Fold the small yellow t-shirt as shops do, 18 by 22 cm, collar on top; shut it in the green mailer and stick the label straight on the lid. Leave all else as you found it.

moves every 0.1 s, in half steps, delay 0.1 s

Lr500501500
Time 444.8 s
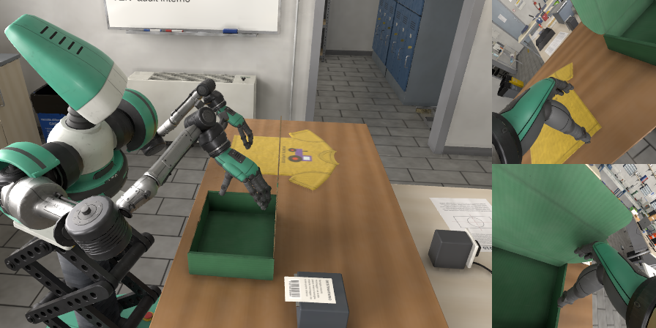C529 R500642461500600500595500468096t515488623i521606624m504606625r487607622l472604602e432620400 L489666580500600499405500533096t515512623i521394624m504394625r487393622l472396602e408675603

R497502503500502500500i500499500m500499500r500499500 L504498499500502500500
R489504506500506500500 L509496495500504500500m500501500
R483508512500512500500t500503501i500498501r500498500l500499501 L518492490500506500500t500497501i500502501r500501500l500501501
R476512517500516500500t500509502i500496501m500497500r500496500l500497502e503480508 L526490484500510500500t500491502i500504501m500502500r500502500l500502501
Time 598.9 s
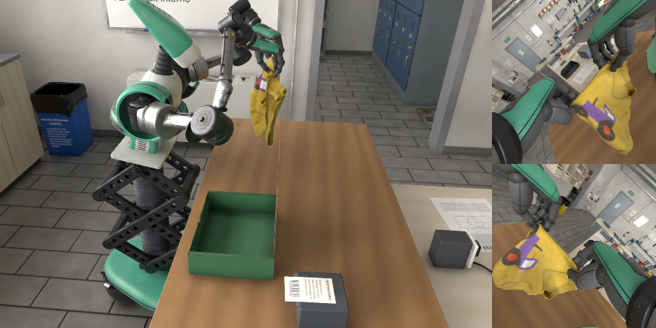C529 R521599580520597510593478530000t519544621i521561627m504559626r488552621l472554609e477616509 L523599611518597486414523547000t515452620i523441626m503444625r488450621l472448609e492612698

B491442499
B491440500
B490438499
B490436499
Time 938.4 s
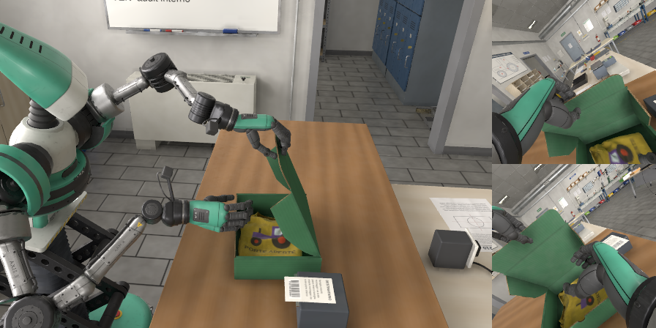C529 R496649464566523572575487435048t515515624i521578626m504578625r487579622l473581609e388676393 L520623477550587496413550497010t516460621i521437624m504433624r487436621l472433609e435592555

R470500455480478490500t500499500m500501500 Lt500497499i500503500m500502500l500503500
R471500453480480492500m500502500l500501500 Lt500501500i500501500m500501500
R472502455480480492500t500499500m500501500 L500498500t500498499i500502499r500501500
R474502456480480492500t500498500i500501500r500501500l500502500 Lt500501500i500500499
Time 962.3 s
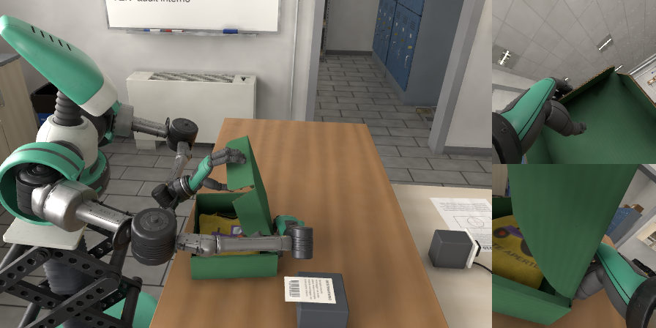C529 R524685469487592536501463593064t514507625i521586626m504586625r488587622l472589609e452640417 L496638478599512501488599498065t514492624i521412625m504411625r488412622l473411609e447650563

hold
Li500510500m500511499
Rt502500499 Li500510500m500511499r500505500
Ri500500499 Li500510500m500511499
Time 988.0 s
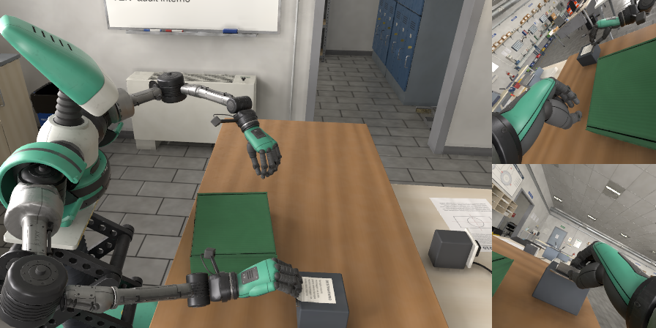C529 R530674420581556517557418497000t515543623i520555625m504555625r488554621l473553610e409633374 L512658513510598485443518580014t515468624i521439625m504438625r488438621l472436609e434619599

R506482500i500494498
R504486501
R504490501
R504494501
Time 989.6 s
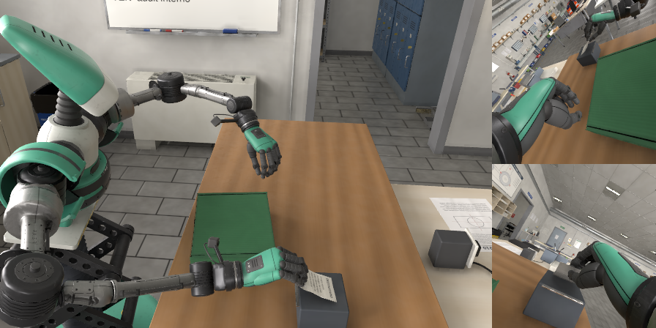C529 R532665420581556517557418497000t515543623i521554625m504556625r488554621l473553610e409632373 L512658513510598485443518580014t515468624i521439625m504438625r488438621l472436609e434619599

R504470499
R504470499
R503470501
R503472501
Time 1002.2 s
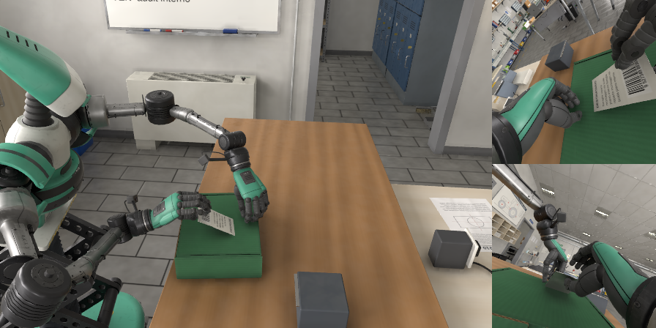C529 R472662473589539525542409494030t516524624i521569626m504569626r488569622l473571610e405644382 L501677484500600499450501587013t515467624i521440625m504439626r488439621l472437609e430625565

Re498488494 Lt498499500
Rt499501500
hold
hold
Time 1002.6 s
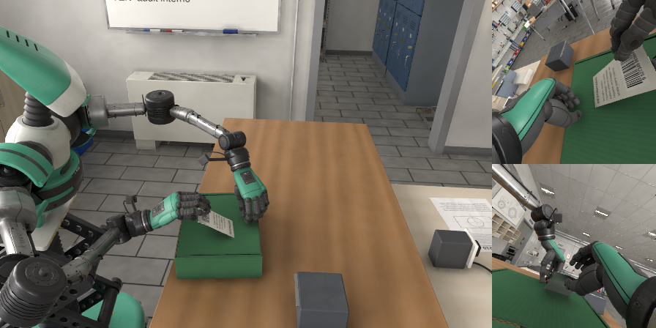C529 R472661472589539525541409494030t515524625i521569626m504569626r488569622l473571610e403641381 L501677484500600499450501587012t515466624i521440625m504439626r488439621l472437609e430624565

hold
R500502500t500501500i500499500m500499500r500497500l500497500
R502504499t501506499i500497499m500498499r500493500l500493500 Lt499500500
R502506499t501507499i500496499
R502506499 Lt499501500
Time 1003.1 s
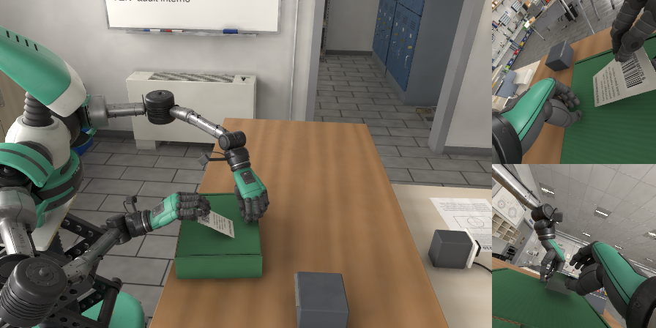C529 R472662472589539525541409494027t515526624i521568625m504568625r488567622l473569610e404642381 L501677484500600499450501587012t515466624i521440625m504439626r488439621l472437609e430624565

R502506499m500499500
Rm500499500r500499500l500499500
R503502501t500501499i500499500m500498500
R503502501t500501500r500499500l500499500
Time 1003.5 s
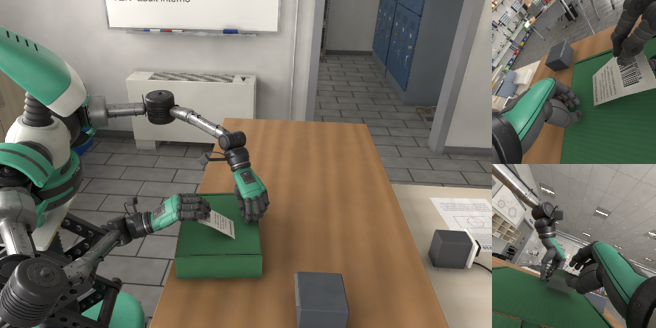C529 R473663472589539525541409494020t516531624i521565625m504567625r488562621l473564610e404642381 L501677484500600499450501587012t515467624i521440625m504439626r488439621l472437609e430624565

Rt500501500i500499500
Ri500499500l500499500
R500500500m500499500r500499500l500499500
R502500499t500502500i500499500l500499500
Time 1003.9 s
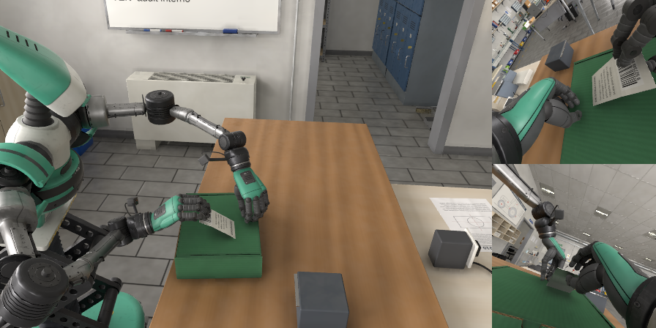C529 R473663472589539525541409494017t516532623i521564625m504565625r488561621l473563610e404642381 L501677484500600499450501587012t515467624i521440625m504439626r488439621l472437609e430624565

Ri500499500m500499500r500498500l500499500
Ri500499500m500499500
R500500500t499501500i500498500m500499500l500499500
Rt499501500m500499500l500499500
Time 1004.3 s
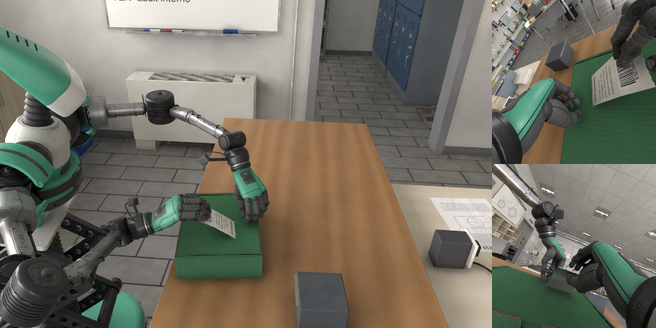C529 R473663472589539525541409494014t516534623i521563625m504564625r488560621l473562610e404642381 L501677484500600499450501587012t515467624i521440625m504439626r488439621l472437609e430624565

Rm500499500r500499500l500498500
Rt500502500i500499500m500498500
Ri500499500r499498500
Ri500499500l500499500
Rt500501499i500498500m500499500r500498500l500498500
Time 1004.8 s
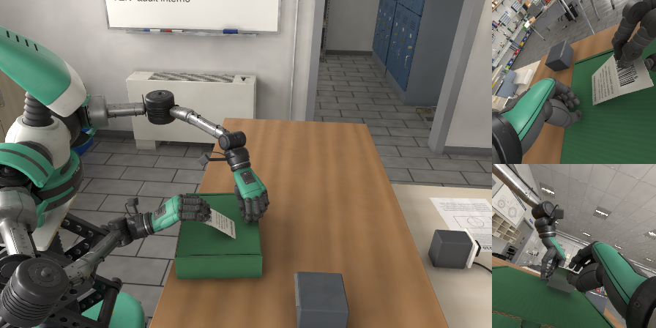C529 R473664472589539525541409494010t515536623i521561625m504562625r487558621l473560610e404642381 L501677484500600499450501587012t515467624i521440625m504439626r488439621l472437609e430624565

Rt500501499m500499500
Rm500499500
Rt500501500m500499500
hold
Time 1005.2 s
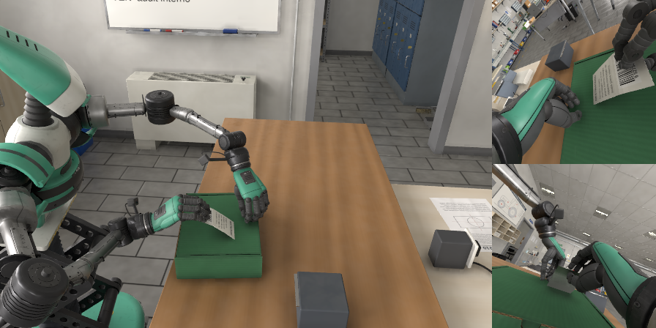C529 R473664472589539525541409494008t516537623i521559625m504561625r488557621l473558610e404642381 L501677484500600499450501587012t515467624i521440625m504439626r488439621l472437609e430624565

hold
Rr500499500
Ri500499500m500499500
Rl500499500
Rt500501500 Lt500501500
hold
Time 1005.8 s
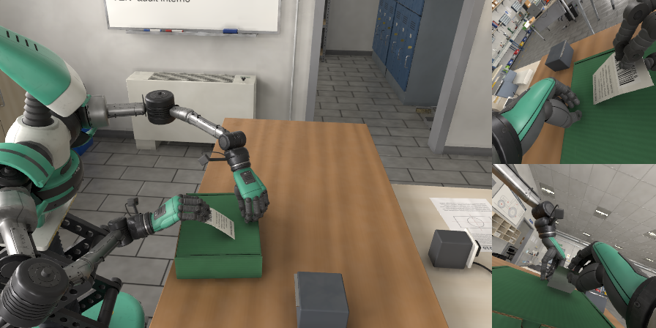C529 R473664472589539525541409494006t516538623i521558625m504559625r488556621l473558610e404642381 L501677484500600499450501587012t515467624i521440625m504439626r488439621l472437609e430624565

hold
Ri500499500r500499500
Rm500499500
hold
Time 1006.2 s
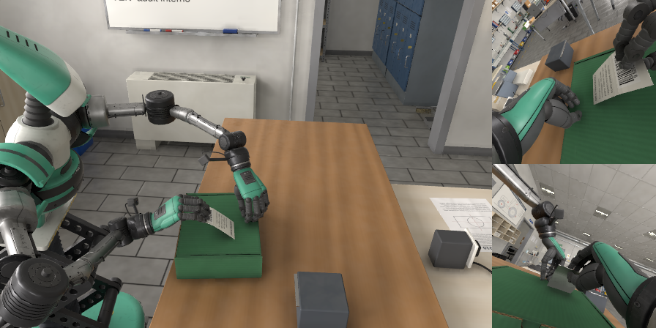C529 R473664472589539525541409494005t516539623i521557625m504559625r488555621l473557609e404642381 L501677484500600499450501587012t515467624i521440625m504439626r488439621l472437609e430624565

Rt500501500l500499500 Lt499501500
hold
hold
R501498502r500499500
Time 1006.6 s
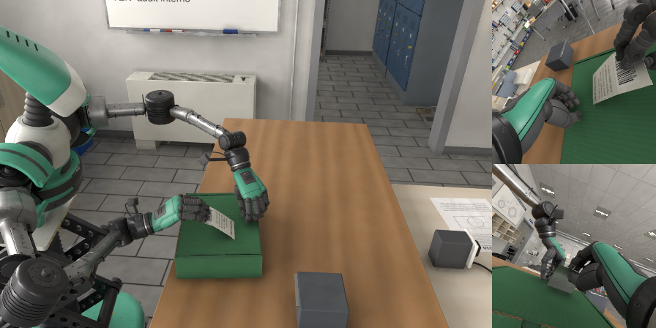C529 R473664472589539525541409494003t516539623i521557625m504558625r488555621l473556609e404642381 L501677484500600499450501587012t515467624i521440625m504439625r488439621l472437609e430624565

Ri500499500
R501496502m500499500
R501496502 Li500499500
R501494504t500501500l500499500
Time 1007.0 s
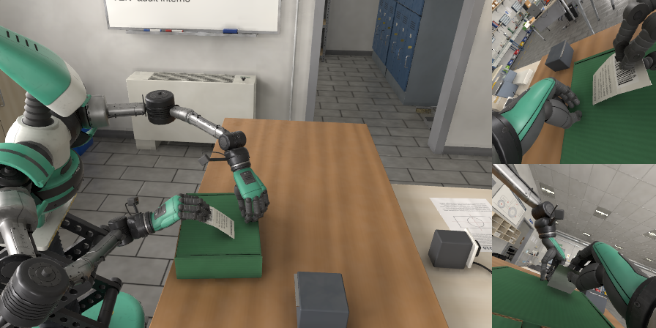C529 R473663472589539525541409494003t516539623i521556625m504558625r488554621l473556609e404642381 L501677484500600499450501587012t515467624i521440625m504439625r488439621l472437609e430624565

R501492504
R501490504
R504488505i500499500r500499500 Lm500501500
R505486507m500499500
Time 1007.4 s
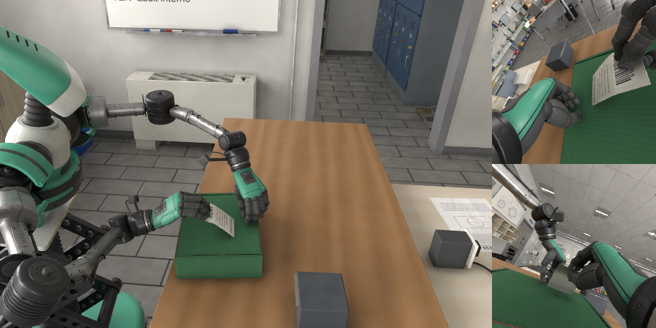C529 R474661473589539525542409494001t516540623i521556625m504557625r488554621l473555609e405642381 L501677484500600499450501587013t515467624i521439625m504439625r488439621l472437609e430624565

R505484509 Lt499501501
R503484508t500501500l500499500 Li500501500
R502488506
hold
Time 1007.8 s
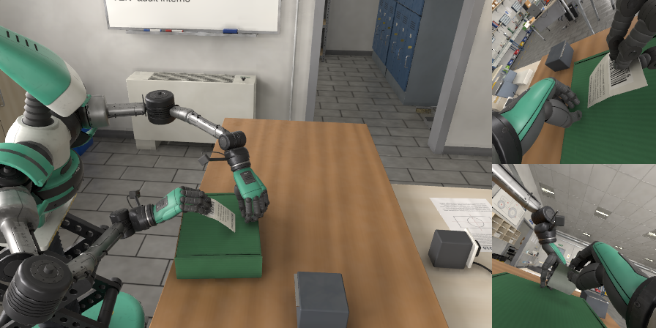C529 R474658474589539525542409494000t516541623i521555625m504557625r488553621l473555609e406641382 L501677484500600499450501587012t515467625i521440625m504440625r488439621l472437609e430624565

Rr500499500
Ri500499500 Li500499500
hold
R502500499t500501500m500499500
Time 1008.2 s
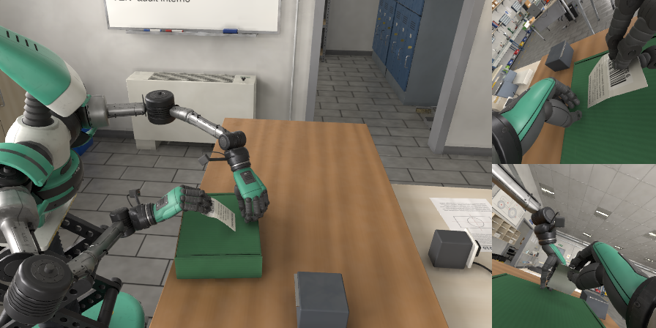C529 R474658475589539525542409494000t516541623i521555625m504557625r488552621l473554609e406641382 L501677484500600499450501587012t515467625i521440625m504440625r488439621l472437609e430624565

Rl500499500 L500504500
R503498501
R503498503499500503500r500499500 L500506500t500501500
R506498504t500502500i500499500m500499500 L503506501
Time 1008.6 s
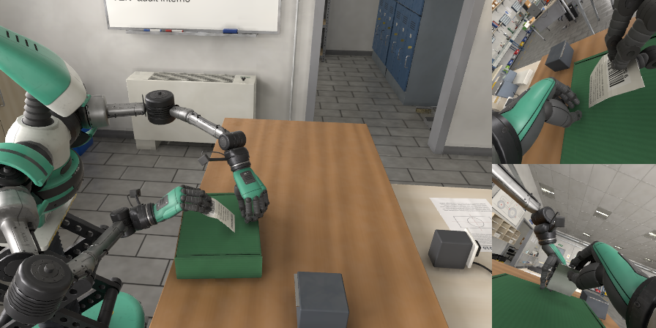C529 R475658475589539525542409494000t516541623i521555625m504556625r488552621l473554609e406641382 L501677484500600499450501587012t515467625i521439625m504440625r488439621l472437609e430624565

R508498506499500504500 L504506501
R510498505499500504500i500498499 L509506501
R511496507499500504500i500497499m500499500r500499500l500499500 L515506501
R512496509499500504500t500502499 L520506502t498500499
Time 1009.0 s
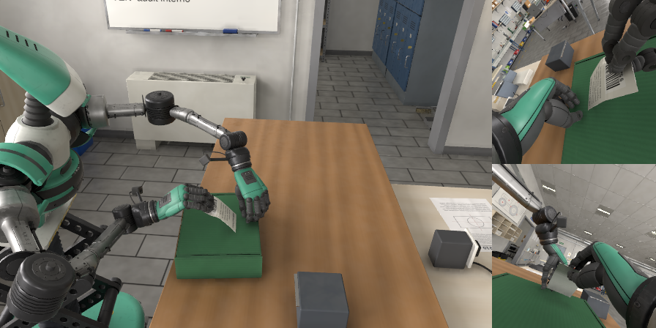C529 R476658476587542525544411494000t516541624i521555625m504556625r488551621l473554609e407641383 L502677484500600499450501587013t517468625i521439625m504440625r488439621l472437609e430625564

R514496510499500504500m500498500 L522506503t497500499
R514496510499500504500t500503499 L522506503
R514496510499500504500 L522506503t497500500m500499500
R514496510498500505500 L522504501t499498500i500501500m500500499
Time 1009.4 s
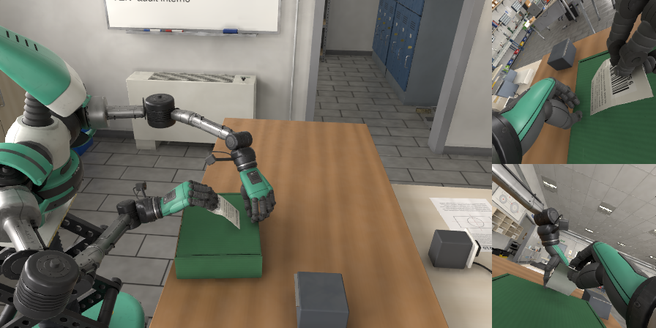C529 R479657478586544525547412494000t516541623i521554625m504555625r488550621l473553609e409641384 L506677484500600499450501587013t516468624i521440625m504441625r488439621l472437609e431626560

R516496509498500507500l500499500 L522504503t500493498i500503499m500501499
R516496509498500507500 L523506500t500489497i500505498m500503499
R514496510499500504500 L522504501t500490497
R514496510499500504500 L515504501
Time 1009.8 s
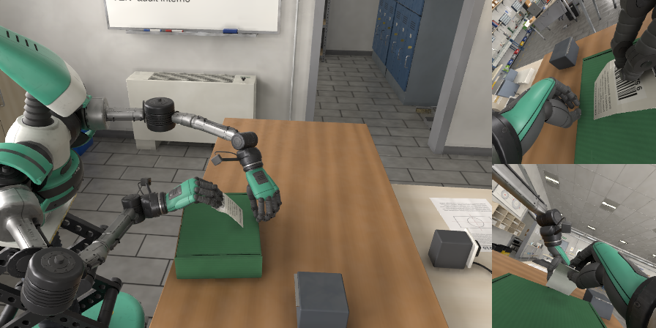C529 R482656480584548524551414495000t516541623i521554625m504555625r488550621l473552609e411640386 L510678484500600499450501587003t516460622i521444624m504442624r488439621l472437609e431627555

R514496510499500504500 L509500501t499509503i500495502m500497501
R514494510498500507500 L502492499t499510503
R512494511 L500482500t499508503
R512494511499500504500 L499480503t500504501
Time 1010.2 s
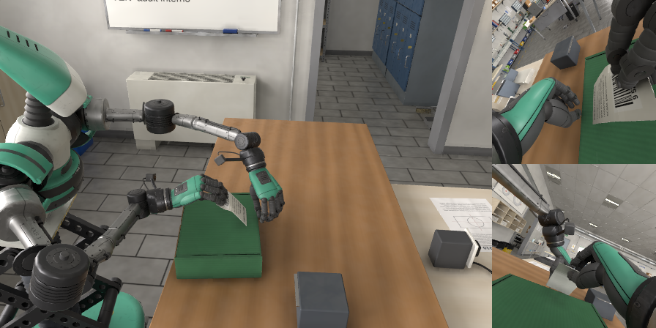C529 R485656482582552524554416496000t516541623i521554625m504555625r488550621l473552609e413639388 L512677484500600499450501587010t515465624i521440625m504440625r488439621l472437609e431627552

R509496507499500504500 L500480506t500501500
R508498506e509490507 L499480515e500482513
R508498506499500503500 L497478522
R506498504 L496478525
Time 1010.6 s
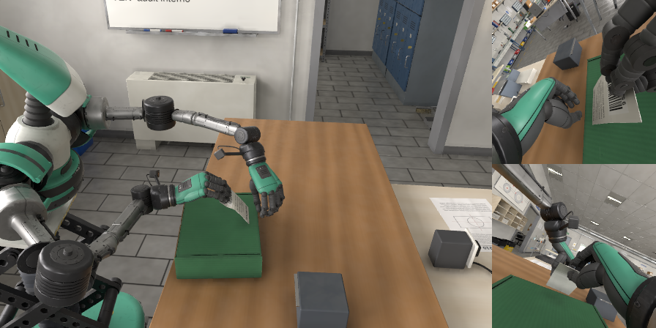C529 R487655483581554524556417496000t516541623i521554625m504555625r488550621l473552609e415638389 L512673486501600500450501586012t515467624i521440625m504440625r488439621l472437609e431625554

R503498503499500503500 L496484525
L496486520
R501498502m500499499 L498490518
hold
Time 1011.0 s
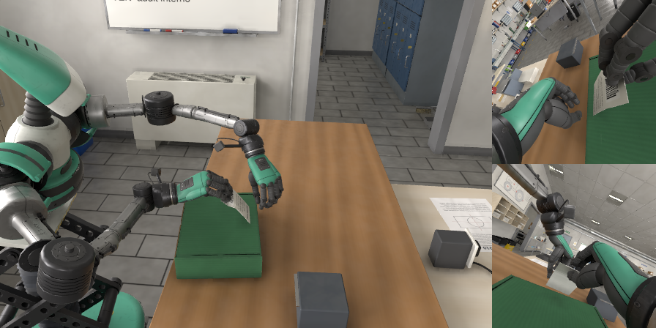C529 R488655484580555523557418497000t516541623i521554625m504555625r488550621l473552609e416637390 L511670491501600499450501587013t515467624i521440625m504440625r488439621l472437609e431623559

R500500500
hold
hold
hold
R496500499 L498498501
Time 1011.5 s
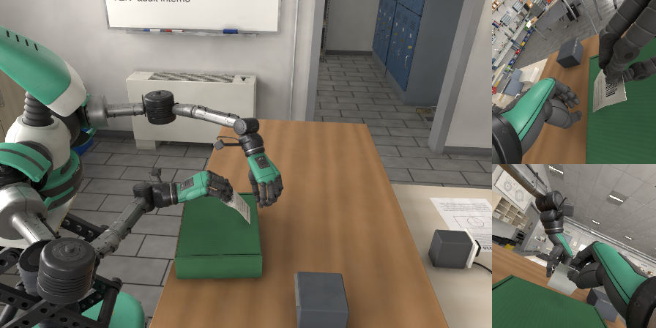C529 R488655484580555523557418497000t516541623i521554625m504554625r488550621l473552609e416637390 L511670491500600499450501587013t515467624i521440625m504440625r488439621l472437609e431623560

R493502498 L496496501
R489504500 L494494500
R485506499499498498500 L489494500
R480508498497498499500t500504499 L487494500
